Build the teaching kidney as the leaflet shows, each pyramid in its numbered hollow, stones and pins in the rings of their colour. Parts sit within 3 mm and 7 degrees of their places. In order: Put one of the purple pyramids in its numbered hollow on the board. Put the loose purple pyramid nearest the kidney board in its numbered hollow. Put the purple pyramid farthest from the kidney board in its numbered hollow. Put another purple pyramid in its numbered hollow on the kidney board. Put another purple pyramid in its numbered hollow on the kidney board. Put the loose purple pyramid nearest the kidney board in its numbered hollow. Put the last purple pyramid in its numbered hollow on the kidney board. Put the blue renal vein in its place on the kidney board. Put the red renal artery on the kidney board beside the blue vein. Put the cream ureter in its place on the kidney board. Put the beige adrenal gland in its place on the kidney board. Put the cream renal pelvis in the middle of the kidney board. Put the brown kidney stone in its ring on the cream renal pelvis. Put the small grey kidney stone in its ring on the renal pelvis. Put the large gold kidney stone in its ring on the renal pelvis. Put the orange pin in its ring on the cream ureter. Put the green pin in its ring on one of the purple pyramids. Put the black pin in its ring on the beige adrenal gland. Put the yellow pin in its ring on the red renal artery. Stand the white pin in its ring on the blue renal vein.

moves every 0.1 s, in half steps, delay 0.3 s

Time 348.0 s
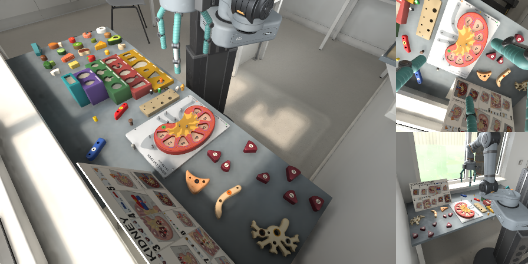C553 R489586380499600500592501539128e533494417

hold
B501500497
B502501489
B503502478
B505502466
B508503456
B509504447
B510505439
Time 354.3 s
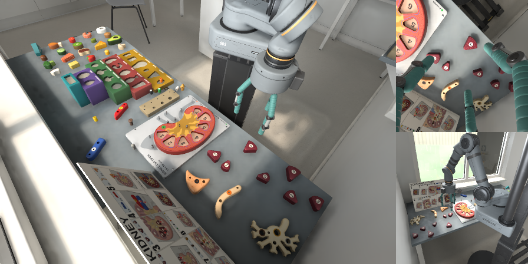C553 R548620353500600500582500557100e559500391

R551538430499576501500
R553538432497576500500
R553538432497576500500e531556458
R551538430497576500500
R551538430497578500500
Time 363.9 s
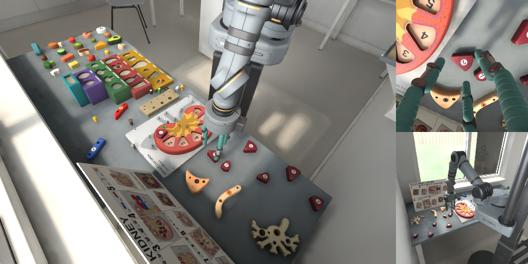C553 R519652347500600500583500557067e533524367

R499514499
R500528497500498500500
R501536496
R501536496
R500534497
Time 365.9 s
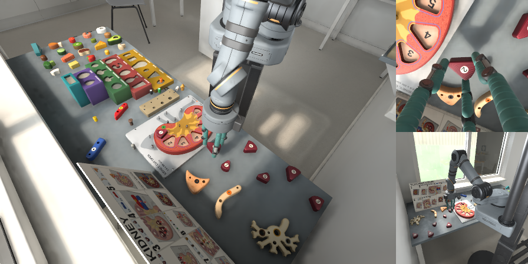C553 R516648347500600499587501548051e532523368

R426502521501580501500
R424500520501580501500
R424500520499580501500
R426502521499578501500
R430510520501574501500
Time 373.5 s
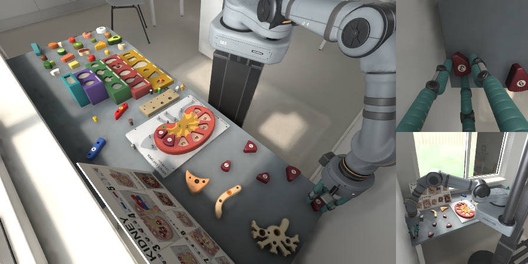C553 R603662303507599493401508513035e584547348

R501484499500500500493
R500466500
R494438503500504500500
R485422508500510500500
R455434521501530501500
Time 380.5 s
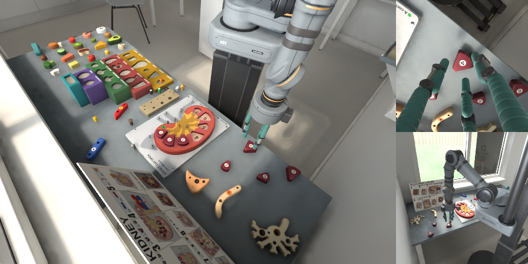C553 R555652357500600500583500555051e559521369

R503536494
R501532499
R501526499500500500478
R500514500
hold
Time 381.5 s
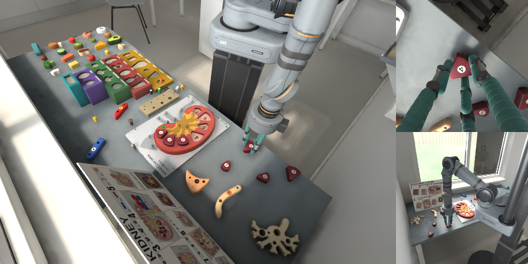C553 R556662356500600500583500555037e558530363

R500466500
R496438502500504500500
R483420503500512500500e511442582
R452436507500536500500
R421460514500558500500
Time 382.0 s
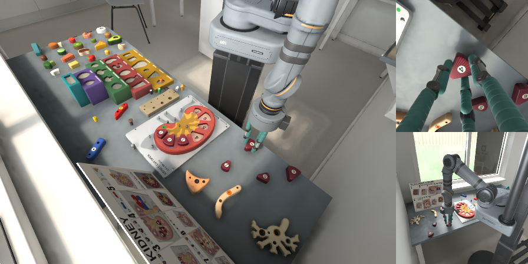C553 R556657356500600500584500555037e559527365

R401486512500572500500
R396498509503576500500
R397500514501576501500
R400500516500574503500
R399500515500574503500
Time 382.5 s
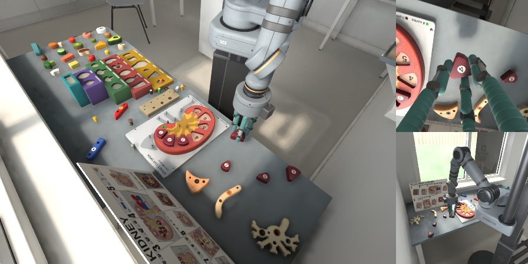C553 R538645358501600500599500513037e551516378

R400502514500574500500
R411512510500566500500
R425522510501556501500
R454526506500534503500
R482528502499514501500
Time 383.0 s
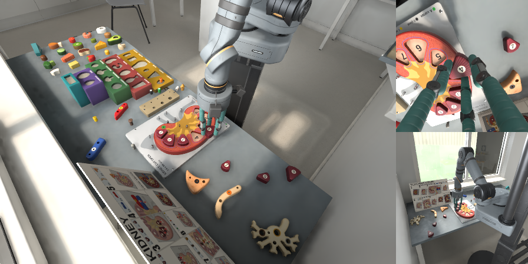C553 R511646362501600500584499446037e531518380

R497518500
hold
hold
hold
R501508499
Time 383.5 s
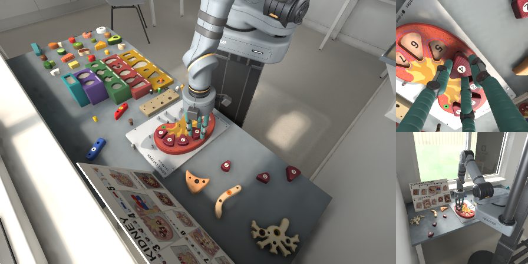C553 R503652363500600500571500429037e521524379

R501516499
R501518499
R500516500
R500510500e500510506
hold
hold
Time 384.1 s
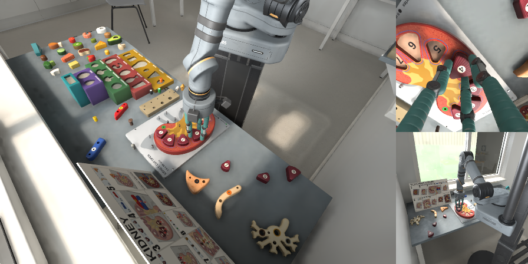C553 R503654363500600500571500429037e520526378

hold
R500502500499500499510
hold
hold
hold
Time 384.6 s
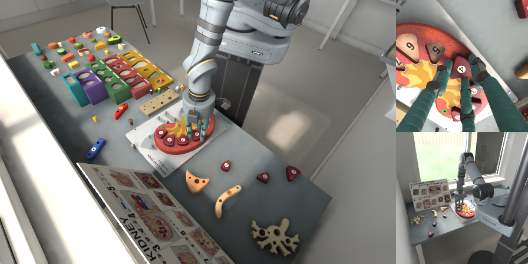C553 R503655363500600500571499429037e521527378

R500496500
R500484500
R504470498
R518454489500502500500
R535450478501506501509
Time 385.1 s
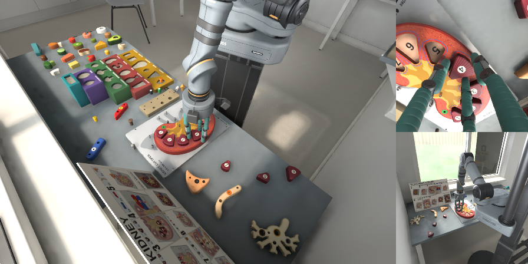C553 R503655363501600499571499429047e520527379

R561466461501510501500
R580490449500514500500
R590500442500516500500
R591500443501516499500
R591500443501514499500
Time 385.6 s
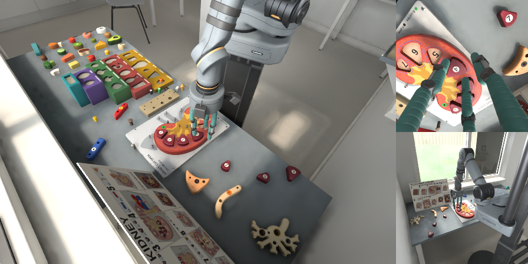C553 R510645358500600499568499427051e530519379

R590500442500516500500
R588500443500516500500e567514481
R590500444500516500500e566518479
R588500443500516500500e563520479
R586504443499514499500
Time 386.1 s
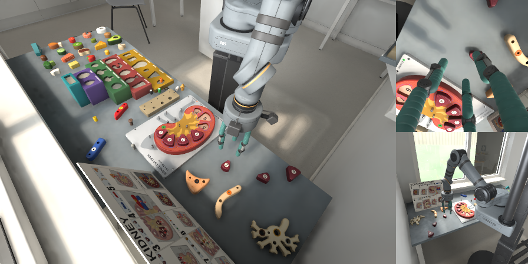C553 R534645343500600500556500417056e548521371

R577516449499512499500
R561528461499510499500
R536532476499506499500
R514530491
R500518497
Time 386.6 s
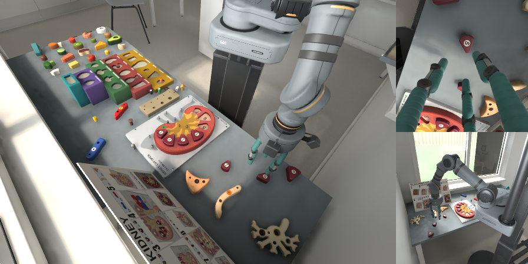C553 R557647328500600501545501410056e564527365

hold
hold
hold
R497512500499504501500
R496526499
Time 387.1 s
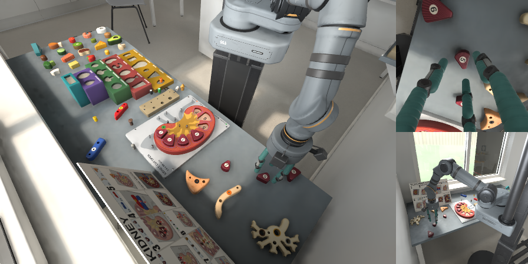C553 R562653325500600500542500409056e567533361

R497536497500504500500
R497538497500504500500
R497534497
R499526499
R500514500
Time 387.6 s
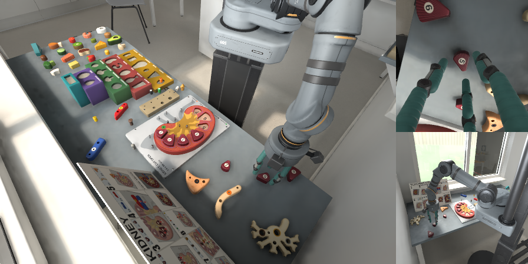C553 R562657324500600500540500408056e566536360

hold
R500500500
R500500500500500500478
hold
R500500500
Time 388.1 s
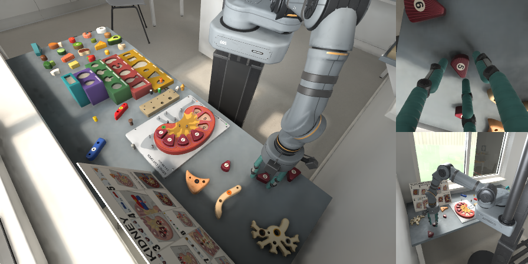C553 R561663324500600500539500408056e566540358

hold
hold
hold
R500498500
R500482500500500500504
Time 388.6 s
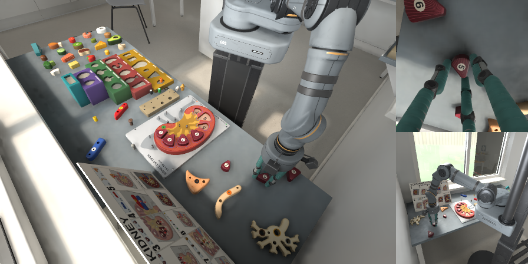C553 R561663324500600500539500408041e566540358

R499462501
R493432507
R484414518
R459434541
R434466565503502500500
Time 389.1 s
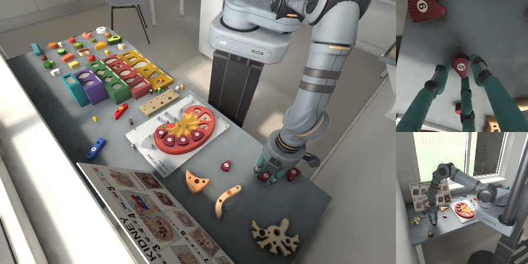C553 R561659324500600499539500408041e566537359

R419488578e449470540
R417498581e446476540
R417500584e443484537
R418500582501502501500
R418500582
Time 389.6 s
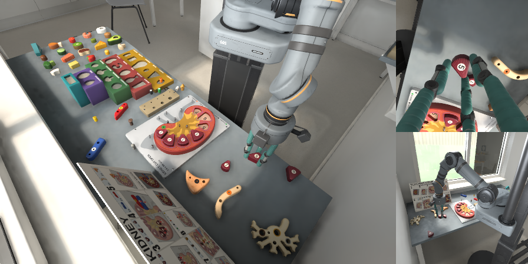C553 R549645336500600499538499408041e558523369

R418502582
R417500581
R418502579501502499500
R425510572
R436520560
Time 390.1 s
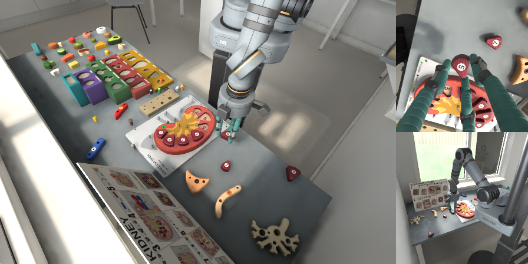C553 R527645359500600499537499407041e542518380

R459528538
R482530516
R497520503
hold
R500500500
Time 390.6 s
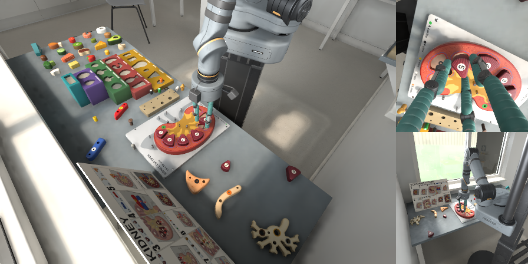C553 R509649376501600499537499407041e525519388

hold
hold
R501506499499502501500
R501512499497504500500
R501514499
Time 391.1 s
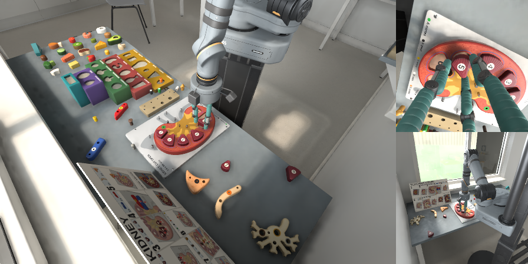C553 R508652376500600500537500407041e523521387

R499514499
R500514500
R500512500
hold
hold
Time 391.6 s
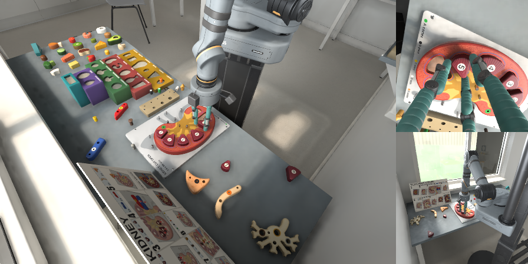C553 R508654376500600499535499406041e522524387

R500502500500500500511
hold
hold
hold
R500498500
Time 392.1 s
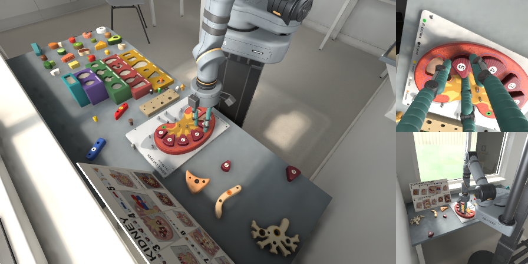C553 R509656376500600499535499406042e522525386

R500486500
R501470496500498500500
R508452483500486500500e534462507
R520446464500470500491
R532464439501450499500
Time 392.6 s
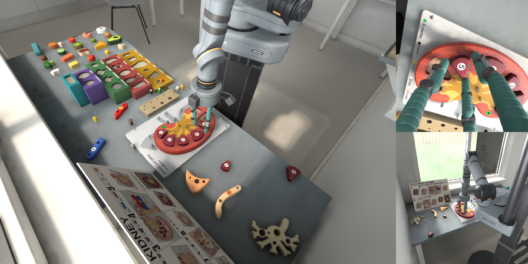C553 R509655376500600499535499406052e522524387

R541486418501432499500
R545502408500424500500
R546502409500424500500
R548500411500424500500
R546502409499426499500
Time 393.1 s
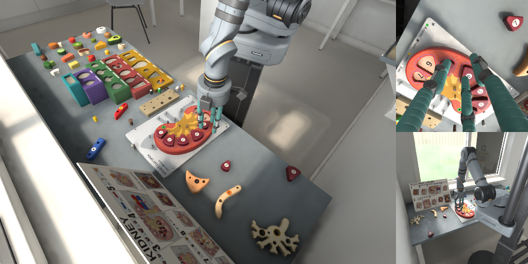C553 R515645364500600499566499425043e533518382

R540516419499436499500
R533528435499448499500
R521532460497466500500
R508530483497486500500
R500518497
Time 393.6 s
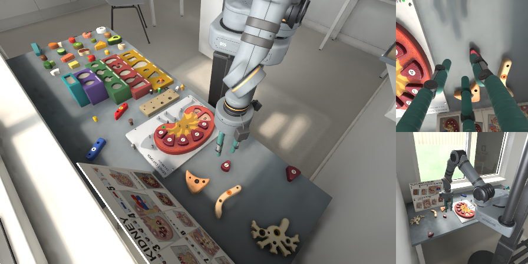C553 R527646340500600501598500482043e542523368

R499506501
hold
hold
R500512497500502500500
R500526497500504500500
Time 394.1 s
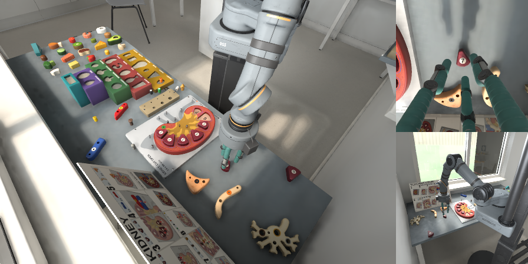C553 R529652335500600500600500497043e543528363

R500536497500506500500
R500536497
R500532497
R500526500500502500478
R500514500
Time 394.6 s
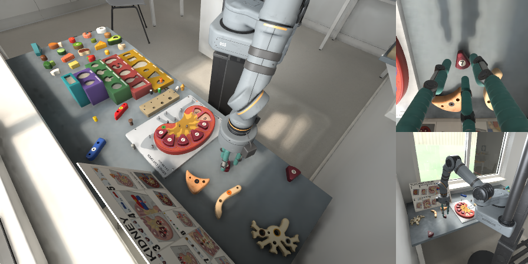C553 R529657334500600500600500495043e542532361

hold
hold
hold
hold
R500498500500500500493
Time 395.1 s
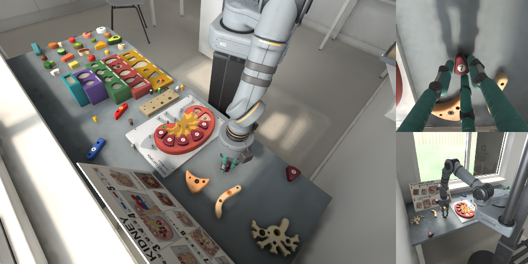C553 R530662334500600500600500493028e541536359

R500484500
R500464500
R497438506500508500500
R495420514500518500500
R487434529500542500500
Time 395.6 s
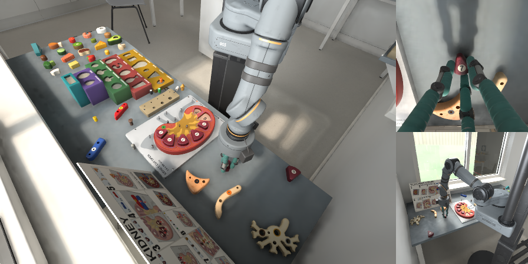C553 R530661334500600500600500493027e542535360

R482464543501564499500
R478486550501574499500
R476496552503578500500
R478500553501578501500e488498530
R479500552501576501500e491494536
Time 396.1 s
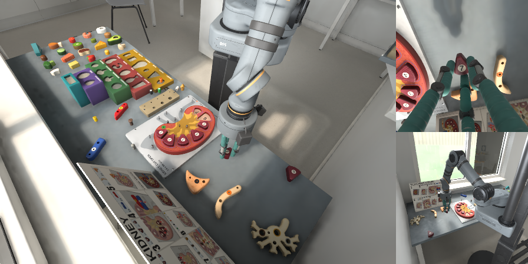C553 R527646340500600499594500465027e542522369

R479500552501576501500
R479500552503578500500
R478500550501576501500
R478500553501576501500
R478500553500576500500
